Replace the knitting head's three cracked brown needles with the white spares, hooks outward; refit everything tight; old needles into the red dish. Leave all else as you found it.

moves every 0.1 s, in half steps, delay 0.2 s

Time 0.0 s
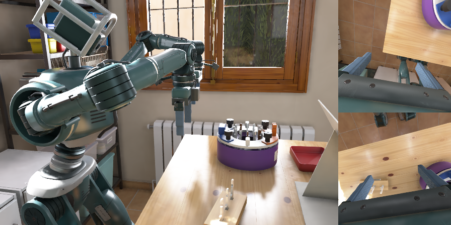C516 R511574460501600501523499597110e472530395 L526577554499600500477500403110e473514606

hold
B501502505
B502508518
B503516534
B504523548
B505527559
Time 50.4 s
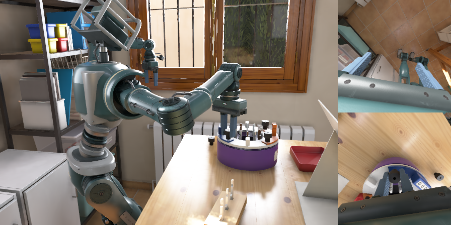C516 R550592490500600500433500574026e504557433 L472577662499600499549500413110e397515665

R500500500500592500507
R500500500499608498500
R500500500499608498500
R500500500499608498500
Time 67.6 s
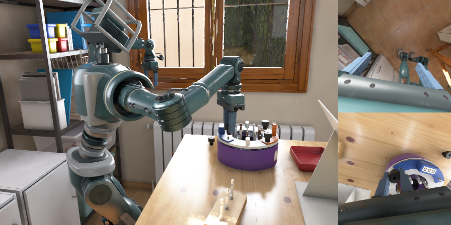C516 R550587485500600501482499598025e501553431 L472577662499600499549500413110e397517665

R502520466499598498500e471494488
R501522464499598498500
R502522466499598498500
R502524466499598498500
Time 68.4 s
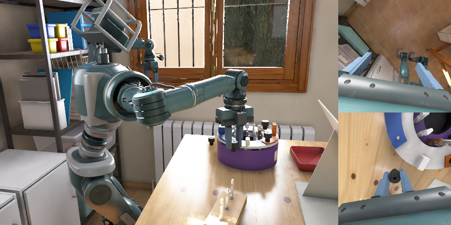C516 R551596470501600500597499525025e489548427 L472577662499600499549500413110e397517665

R501536471499598498500e489498498
R501540476499596498500e489494498
R501546478499586498500e496494500
R501548483499572498500
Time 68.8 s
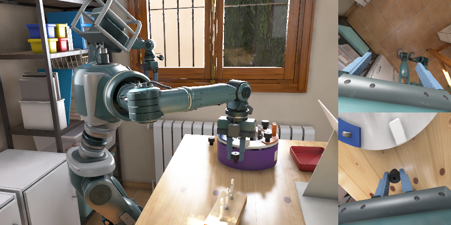C516 R551604463501600500587499451025e485546426 L472577662499600499549500413110e397517665

R501542490499542498500
R501532497
R498516501
R498504501500500500500
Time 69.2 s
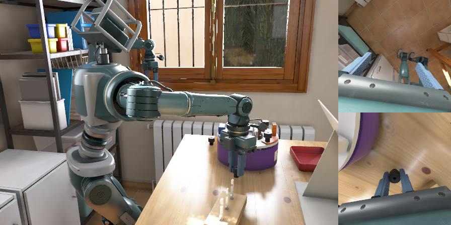C516 R551613459500600499553499415025e485545426 L472577662499600499549500413110e397517665

R500500500
hold
hold
R500504500
R500510500
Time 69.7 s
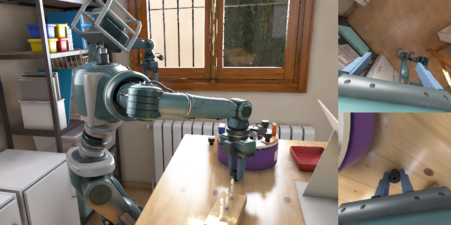C516 R551616459500600499551499414025e485545426 L472577662499600499549500413110e397517665

R500512500
R500500500
hold
hold
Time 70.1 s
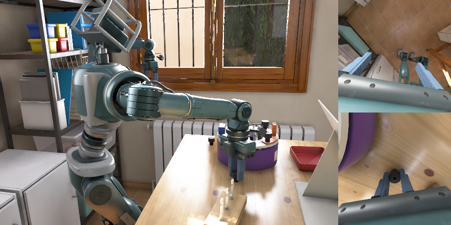C516 R551617459501600499551499414025e485545426 L471577663500600499549500413110e397517665

hold
hold
hold
R500500500500500500513
hold
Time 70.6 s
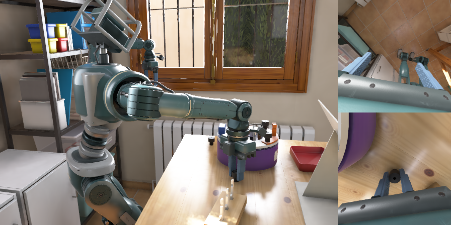C516 R551617459500600499551499414025e485545426 L472577662499600499549500413110e397517665

hold
hold
R500498500
R500480500
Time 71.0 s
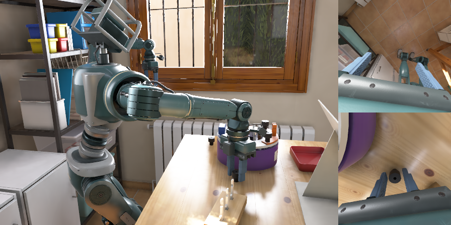C516 R551617459500600499551499414038e485545426 L472577662499600499549500413110e397517665

R500456500500504500500
R504432502500532500500
R509416506500566500500
R519418514499588498500
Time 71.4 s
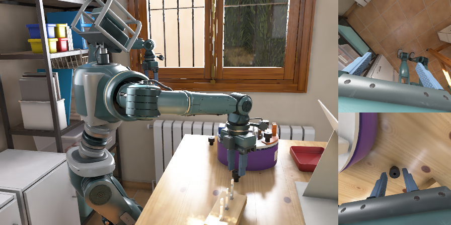C516 R551610459500600499547499412038e484545426 L472577662499600499549500413110e397517665

R526430522497598499504e538520507
R532442525500604500500
R537450529499606498500
R539460532497606499500
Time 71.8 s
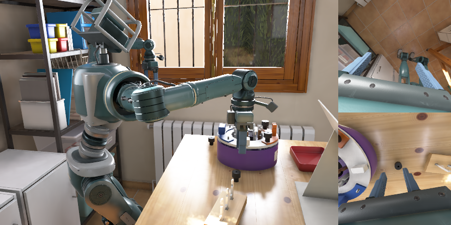C516 R556593463500600499481499402042e489546427 L472577662499600499549500413110e397517665

R542468533499604498500
R545474533499604498500
R545480533499604498500
R540488529500590500500
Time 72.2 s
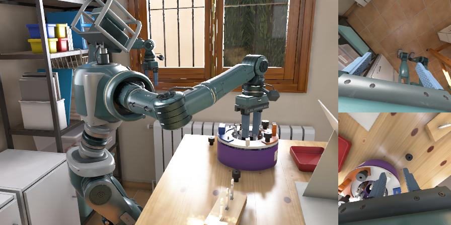C516 R565584469499600500417499445042e502553432 L472577662499600500549500413110e397517665

R532492525500574500500
R528494522499566498500
R532498525499574498500
R540506529499590498500
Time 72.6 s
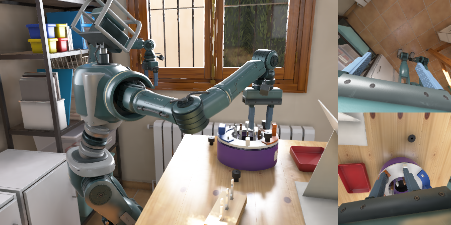C516 R573581476499600501400499506042e514558439 L472577662499600500549500413110e397517665

R536512527499580498500
R524518520500550500500
R514516510500524500500e508500505
Re502496499
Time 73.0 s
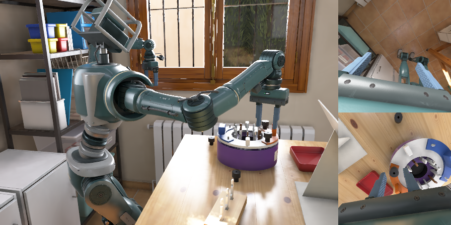C516 R581582481499600501420499560042e521559445 L472577663499600499549500413110e397517665

hold
hold
R500502500500500500493
R500510500
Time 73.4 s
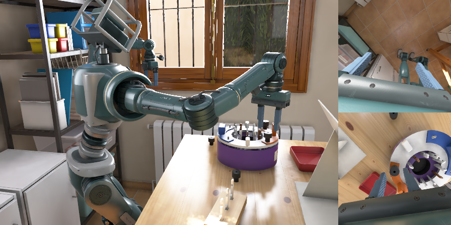C516 R582584482499600501424499565042e522558446 L472577662499600499549500413110e397517665

R501518502
R501528502
R500536500
R500530500
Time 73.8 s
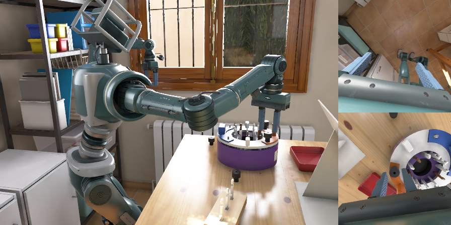C516 R582587483499600501424499565035e522559446 L472577662499600499549500413110e397517665

R500518500
hold
hold
R500500500499500498481
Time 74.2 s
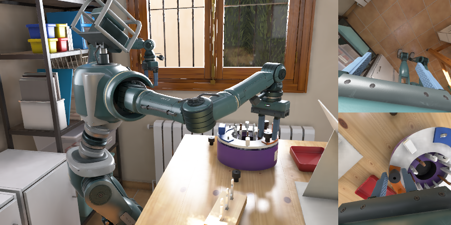C516 R582592482499600501424499565035e520560445 L472577662499600499549500413110e397517665

hold
R500500500500500500500
hold
R500500500501492502500
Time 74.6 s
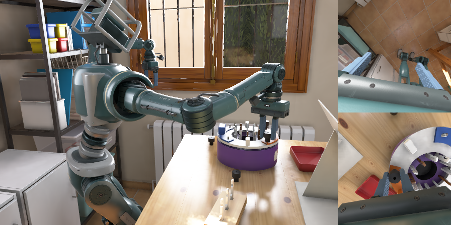C516 R582592482500600500424500565026e520560445 L472577662499600499549500413110e397517665

R500500500501454502500
R500500500501412502500
R500500500502394503500
R498500501502390503500
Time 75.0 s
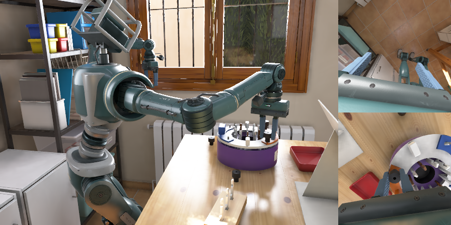C516 R582592482500600500415500553026e520560445 L472577662499600499549500413110e397517665

R498500501502390503500
R498500501502392506500
R498500501502392506500
R497500499500392504500
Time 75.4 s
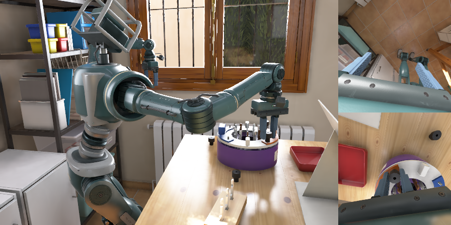C516 R582592482501600500407501464026e520560444 L472577662499600499549500413110e397517665

R497500499500392504500
R497500499500390504500e504496502
R497500499500390504500
R499500498499392503500
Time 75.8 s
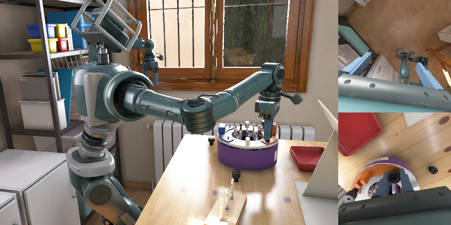C516 R582592482501600500463500407026e520560444 L472577662499600499549500413110e397517665

R499500498499392503500
R499500498499392503500
R499500498499392503500
R499500498499392503500
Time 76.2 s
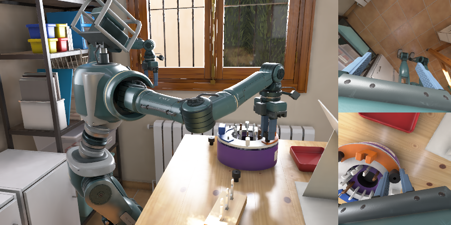C516 R582592483501600500534499406026e520560444 L472577662499600499549500413110e397517665

R499500498499392503500
R499500498499392503500
R499500498499392503500
R499500498499392503500e502494499
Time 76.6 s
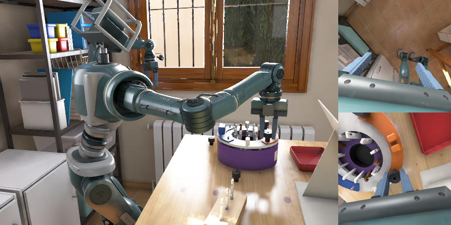C516 R582592483502600500592498461026e520560444 L472577663499600499549500413110e397517665

R499500498500392504500
R499500498500392504500
R500500500499392503500
R500500500499392503500
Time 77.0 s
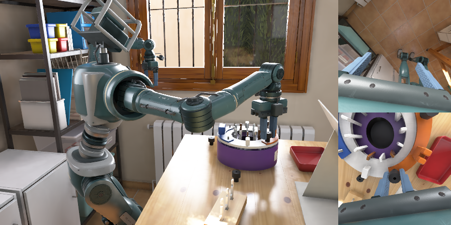C516 R582592483502600501587498550026e519559444 L472577663499600499549500413110e397517665

R500500500500390504500
R500500500500390504500
R500500500499392503500
R500500500501400502500
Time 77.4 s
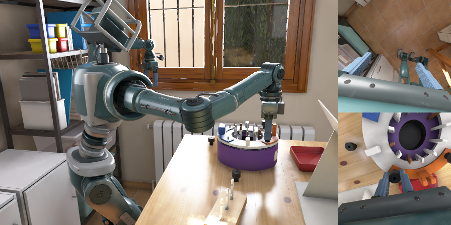C516 R582592483501600501522499598026e520559444 L472577662499600499549500413110e397517665

R500500500499438503500
R500500500499478503500
hold
hold
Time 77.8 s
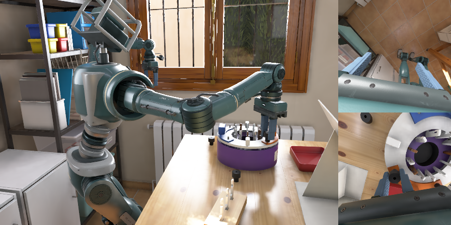C516 R582592482500600501465499594026e520560444 L472577662499600499549500413110e397517665

R500500500500546500510
R500500500500592500507
R500500500499608498500
R500500500497608499500e499494498 Le499500498
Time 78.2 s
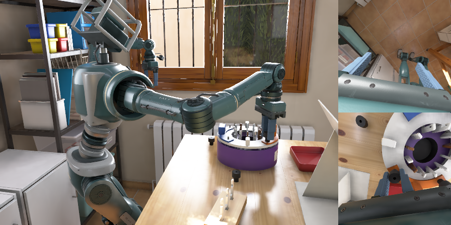C516 R582592482500600501478499597026e520560444 L472577662499600499549500413110e397517665

R500500500497608499500
R500500500499608498500
R500502500499608498500
R499500498499608498500
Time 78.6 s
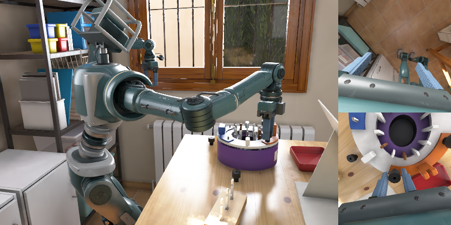C516 R582592482501600500556499583033e520559444 L472577662500600500549500413110e397517665

R500500500499608498500
R500500500499610498500
R500500500499610498500
R500500500499608498500
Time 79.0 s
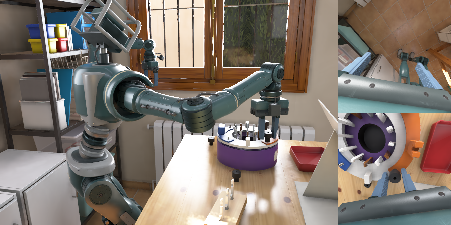C516 R582592482501600499600499505033e520559444 L472577662499600500549500413110e397517665

R500500500499608498500
R500500500499608498500
R500500500499608498500
R500500500499608498500
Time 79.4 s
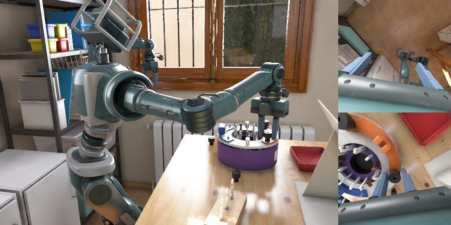C516 R582592482500600499571499430033e520560445 L472577662499600499549500413110e397517665

R500500500499608498500e501494497
R500500500499608498500
R500498500499610498500
R500500500497610499500
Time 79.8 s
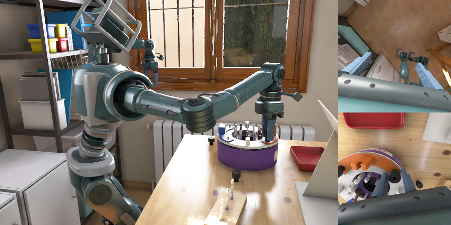C516 R582592482500600499497499400033e520560445 L472577662499600499549500413110e397517665

R500500500499608498500
R500500500499608498500
R500500500500608500500
R500500500500608500500
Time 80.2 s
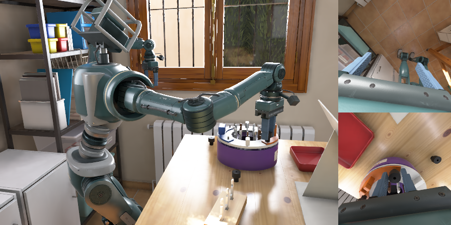C516 R582592482500600499431499427033e521560445 L472577662499600499549500413110e397517665

R500500500497608499500
R500500500497608499500
R500500500499608498500
R500500500499594498488
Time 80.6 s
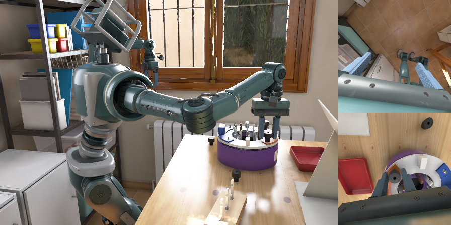C516 R582592482499600500400499501033e521560445 L472577662499600499549500413110e397517665

R500500500500516500500
R500500500501434502500e501494497
R500500500501398502500
R500500500501392502500
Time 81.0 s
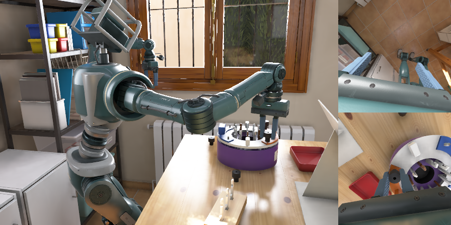C516 R582592482499600500410499545026e520560445 L472577662499600499549500413110e397517665

R498500501502392503493
R498500501502392503500
R498500501502392503504
R498500501500390504500
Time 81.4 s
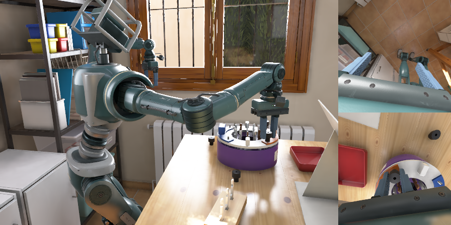C516 R582592482500600500406500465025e520560445 L472577662499600499549500413110e397517665

R498500501500390504500
R497500499500392504500
R497500499499392503500
R497500499499392503500
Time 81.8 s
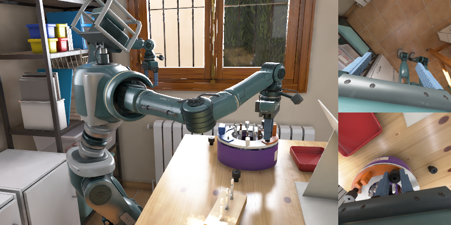C516 R582592482500600500453500412026e520560445 L472577662499600500549500413110e397517665

R497500499499392503500
R499500498499390503500
R499500498499392503500e501494497
R499500498501392502500
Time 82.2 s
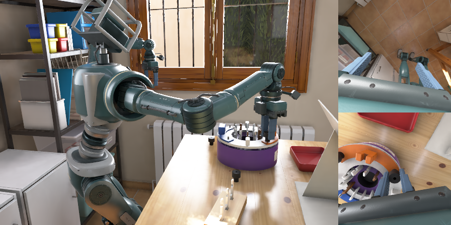C516 R582592482501600499533499406025e520560445 L472577662499600499549500413110e397517665

R499500498502392503500
R499500498502392503500
R499500498501392502500
R499500498501392502500
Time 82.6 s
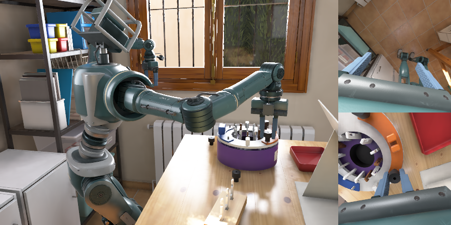C516 R582592483501600500595499470025e520559444 L472577663499600499549500413110e397517665

R499500498501392502500
R499500498500390504500
R500500500500390504500
R500500500499392503500
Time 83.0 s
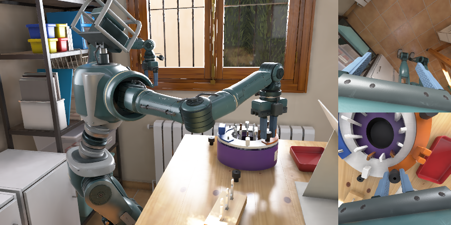C516 R582592483502600500592498540025e520560444 L472577663499600499549500413110e397517665

R500500500501392502500
R500500500502392503500
R500500500500392504500
R500500500501398502500e502494499
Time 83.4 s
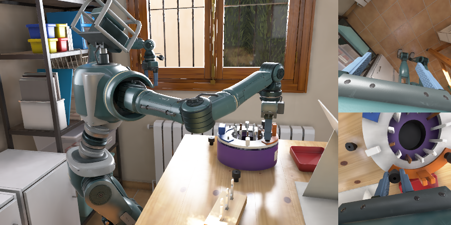C516 R582592483501600501532499595025e520560444 L472577662499600499549500413110e397517665

R500500500501436502500
hold
hold
hold
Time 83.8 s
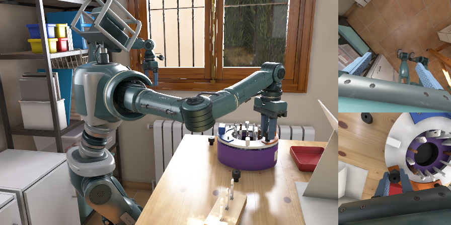C516 R582592482500600501466499594025e520559444 L472577662499600499549500413110e397516665

R500500500500546500510
R500500500500592500507
R500500500500606500500
R500500500499608498500
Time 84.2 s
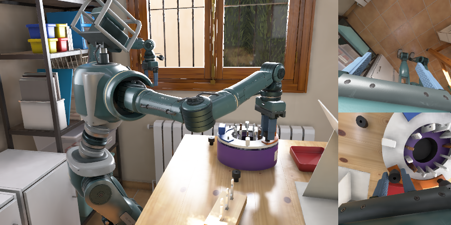C516 R582592482501600501488499599035e520559444 L472577662499600499549500413110e397516665

R500500500499608498500
R500500500499608498500
R500500500499608498500
R500500500499608498500
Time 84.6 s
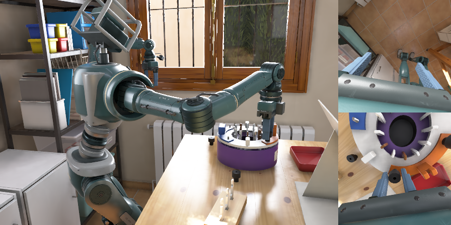C516 R582592482501600501564499577032e520559444 L472577662499600499549500413110e397516665

R500500500499610498500
R500500500499610498500
R500500500500608500500e502496499
R500500500500608500500
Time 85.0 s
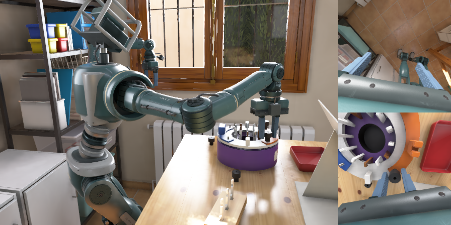C516 R582592482501600500600499504032e520560444 L472577662499600499549500413110e397516665

R502500499499608498500
R500500500499608498500
R500500500497608499500
R500500500497608499500
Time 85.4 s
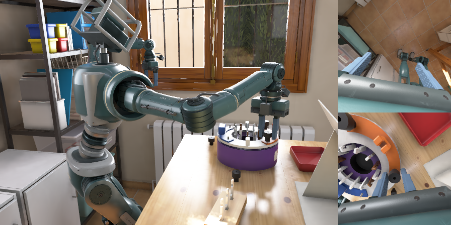C516 R582592482500600500571499430032e520560445 L472577662499600499549500413110e397516665

R500500500499610498500
R500500500499610498500
R500500500499608498500
R498500501497608499500
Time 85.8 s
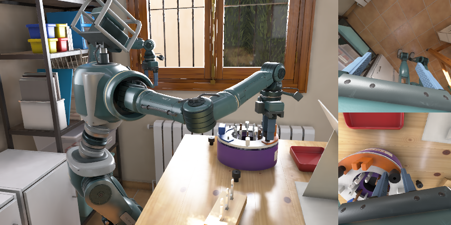C516 R582592482500600499496499400032e521560445 L472577662499600499549500413110e397516665

R498500501497608499500e499494498
R500500500499608498500
R500500500499608498500
R500500500499608498500
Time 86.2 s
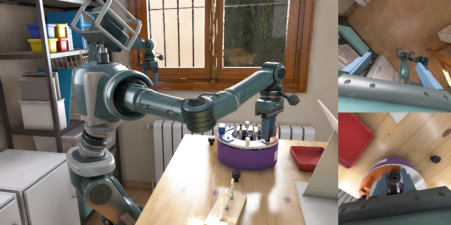C516 R582592483499600499431499427032e521560445 L472577662499600499549500413110e397516665

R500500500499608498500
R500500500499608498500
R500500500499608498500
R500500500500594500488
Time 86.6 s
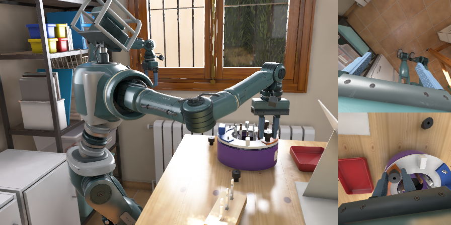C516 R582592482499600500401499511032e520560445 L472577662499600499549500413110e397516665

R500500500500518500500
R500500500501436502500
R500500500501398502500
R500500500501390502500
